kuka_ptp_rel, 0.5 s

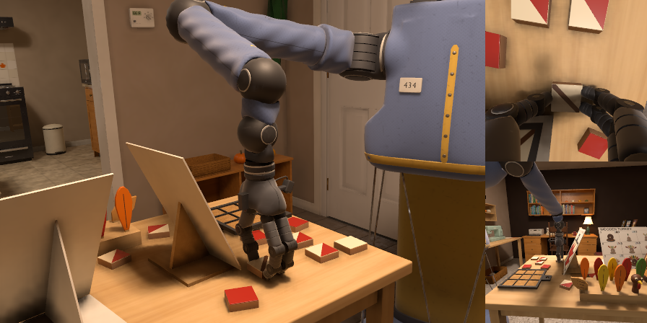R joints 106 30 -116 103 -69 10 88, 762 -137 24, -1 1 -100, 29 96 1, 46, tips 0 -34 175, 15 34 177, -15 34 178. Torso joints 563. Camera 1443 356 435, -76 -60 -23, -61 79 -4

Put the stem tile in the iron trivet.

PTP_REL {A1 2.57, A2 1.46, A3 0.87, A4 2.55, A5 -1.33, A6 1.35, A7 -4.54}
GRIP(30.8)
